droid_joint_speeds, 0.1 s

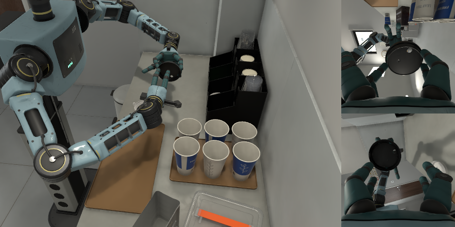R joints 42 47 -56 107 -52 44 -63, 436 9 215, 0 98 -21, -13 -21 -97, 100, tips 19 -58 131, 19 58 131, -19 58 131, -19 -58 131. L joints 44 65 -62 103 -17 53 -11, 443 102 225, 3 -100 -5, 100 2 1, 112, tips 17 54 133, 19 -92 115, -19 -30 132, -19 61 131. Torso joints 805. Base. Camera 590 -845 855, -10 74 -67, 99 13 0

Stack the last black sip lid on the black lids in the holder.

[0.56, 0.01, -0.56, 0.21, -0.74, -0.09, 1.29, 0.10, 0.000, 0.000, 0.000, 0.000, 0.000, 0.000, 0.000, 0.000, 0.000, 0.000, 0.000, 0.000, 0.34, 0.27, -0.08, 0.02, -0.55, -0.02, 0.50, 0.00, 0.000, 0.000, 0.000, 0.000, 0.000, 0.000, 0.000, 0.000, 0.000, 0.000, 0.000, 0.000, 0.000, 0.000, 0.000, 0.00]
